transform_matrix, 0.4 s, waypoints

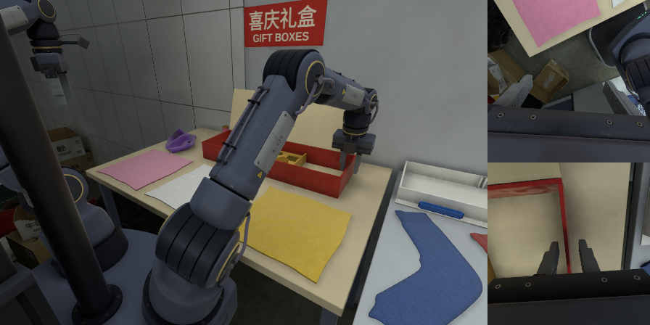R 588 -410 66, 13 -2 -99, -17 -98 0, 30. L 251 379 304, 0 0 -100, -64 -77 0, 110. Base. Camera -185 -408 433, 81 39 -44, 42 -91 -3
right matrix: 0.976 -0.173 0.132 0.588 -0.172 -0.985 -0.023 -0.410 0.134 0.000 -0.991 0.066; gripper: 0.030
left matrix: 0.767 -0.642 0.000 0.251 -0.642 -0.767 -0.003 0.379 0.002 0.002 -1.000 0.304; gripper: 0.110
base: 0.000 0.000 0.000

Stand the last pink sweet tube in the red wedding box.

right matrix: 0.977 -0.164 0.134 0.574 -0.163 -0.986 -0.022 -0.407 0.136 0.000 -0.991 0.129; gripper: 0.039
left matrix: 0.767 -0.642 0.001 0.251 -0.642 -0.767 -0.004 0.380 0.003 0.002 -1.000 0.304
